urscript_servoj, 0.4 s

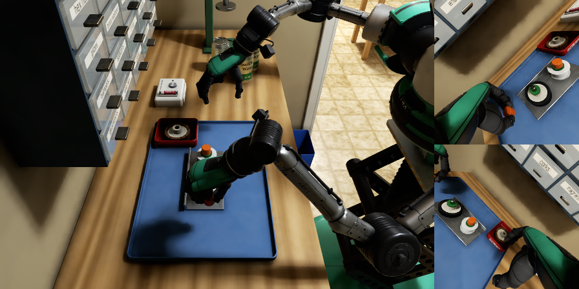R joints 103 40 -83 99 68 -74 49, 582 -87 135, 1 0 -100, 98 22 1, 75, tips 15 2 124, 24 91 125, 6 92 125, -10 40 66, -21 39 60. L joints 54 24 -13 95 33 -96 5, 610 230 95, 1 0 -100, -98 21 -1, 15, tips 16 -31 124, 24 -60 125, 5 -61 126, -10 -41 58, -21 -40 53. Torso joints 230. Base. Camera 588 699 681, 1 -73 -68, -100 0 -1
servoj([1.8061, 0.7050, -1.4555, 1.7267, 1.1887, -1.2840, 0.8478]) # right
rq_move(56) # right
set_thumb([0.015, 0.002, 0.124]) # right
set_index([0.024, 0.091, 0.125]) # right
set_middle([0.006, 0.092, 0.125]) # right
set_ring([-0.010, 0.040, 0.066]) # right
set_little([-0.021, 0.039, 0.060]) # right
servoj([0.9407, 0.4144, -0.2225, 1.6582, 0.5678, -1.6817, 0.0900]) # left
rq_move(216) # left
set_thumb([0.016, -0.031, 0.124]) # left
set_index([0.024, -0.060, 0.125]) # left
set_middle([0.005, -0.061, 0.126]) # left
set_ring([-0.010, -0.041, 0.058]) # left
set_little([-0.021, -0.040, 0.053]) # left
set_torso([0.230])
set_base([0.000, 0.000, 0.0000])

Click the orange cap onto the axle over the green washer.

servoj([1.8067, 0.7033, -1.4556, 1.7268, 1.1883, -1.2852, 0.8492]) # right
servoj([1.0215, 0.2846, -0.3508, 1.6076, 0.4720, -1.6879, 0.2023]) # left
rq_move(254) # left
set_thumb([0.017, -0.050, 0.118]) # left
set_index([0.023, -0.052, 0.123]) # left
set_middle([0.005, -0.051, 0.122]) # left
set_ring([-0.011, -0.042, 0.056]) # left
set_little([-0.021, -0.041, 0.052]) # left
set_base([0.000, 0.000, -0.0002])
